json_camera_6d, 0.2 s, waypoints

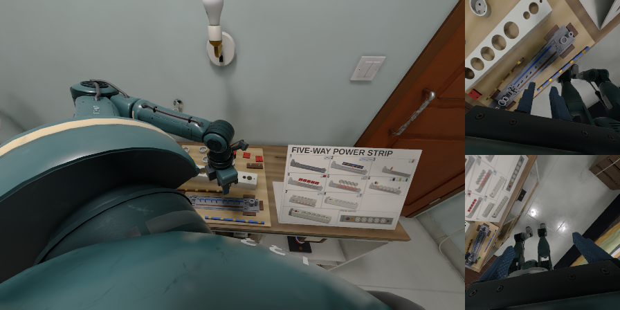R 381 113 118, 0 71 70, 68 52 -52, 110. L -31 104 512, 0 71 70, 47 62 -63, 28. Base. Head 47 45. Camera 601, 0 -71 -70
{"right": {"position": [0.381, 0.113, 0.118], "rotation": [0.734, -0.477, 0.484, 0.679, 0.515, -0.523], "gripper": 0.110}, "left": {"position": [-0.031, 0.104, 0.512], "rotation": [0.882, -0.333, 0.333, 0.471, 0.620, -0.628], "gripper": 0.028}, "base": [0.000, 0.000, 0.000], "head": [0.824, 0.778]}

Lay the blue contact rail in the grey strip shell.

{"right": {"position": [0.381, 0.113, 0.118], "rotation": [0.734, -0.477, 0.484, 0.679, 0.516, -0.523], "gripper": 0.110}, "left": {"position": [-0.015, 0.146, 0.524], "rotation": [0.968, -0.179, 0.178, 0.252, 0.680, -0.689], "gripper": 0.022}, "base": [0.000, 0.000, 0.000], "head": [0.824, 0.778]}
